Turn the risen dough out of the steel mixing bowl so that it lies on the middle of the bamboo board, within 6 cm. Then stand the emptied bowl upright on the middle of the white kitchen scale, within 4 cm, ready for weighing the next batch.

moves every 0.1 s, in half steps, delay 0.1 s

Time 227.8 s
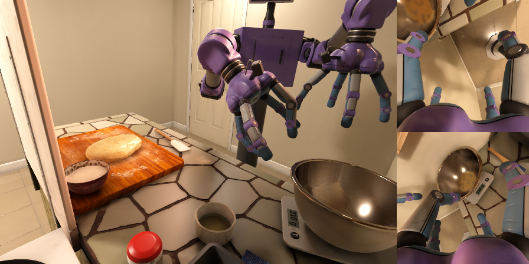C521 R555546361560567457447574541075t500480679i613500677m500575679r387500677 L606537394500600500407500537195t500610679i610500679m500390679r390500679

hold
hold
hold
hold
hold
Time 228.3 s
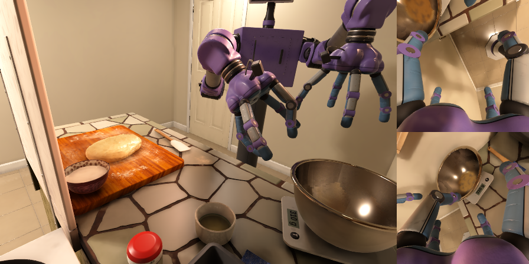C521 R555546361560567457447574541075t500480679i613500677m500575679r387500677 L606537394500600500407500537195t500610679i610500679m500390679r390500679

done
